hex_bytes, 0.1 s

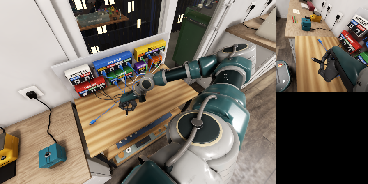R -62 573 315, -3 96 -27, -99 1 13, 0, tips 17 38 105, 19 53 106, 6 45 62, -10 42 56, -22 41 51. Base. Head -46 52. Camera 672, 0 79 62, 100 0 0

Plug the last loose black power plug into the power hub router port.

81F8588097BE7FC8E0FFF800800800800800800800800800800800800800800800800800800800800
